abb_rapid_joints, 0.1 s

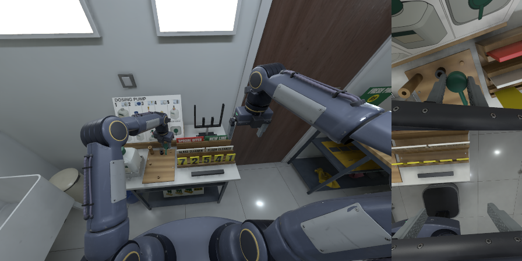R joints 3 2 17 93 -20 90 15, 377 -238 1180, 0 0 -100, 0 -100 0, 110. L joints -10 57 -1 69 -23 59 -4, 591 119 892, 0 0 -100, -44 -90 0, 36. Torso joints 536. Base. Camera 54 -10 1552, 70 -8 -71, -11 -99 0
T_ROB_R: MoveAbsJ [2.9,2.2,17.0,93.0,-20.1,89.9,15.1], vmax, fine, tool0;
T_ROB_R: g_MoveTo 110.0;
T_ROB_L: MoveAbsJ [-9.6,57.0,-0.7,69.2,-22.5,59.0,-4.3], vmax, fine, tool0;
T_ROB_L: g_MoveTo 36.1;
Set_torso [536.1];
Set_base [0.0,0.0,0.0];

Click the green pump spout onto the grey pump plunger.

T_ROB_L: MoveAbsJ [-7.9,49.8,-0.4,72.8,-22.2,62.1,-7.2], vmax, fine, tool0;
T_ROB_L: g_MoveTo 26.2;
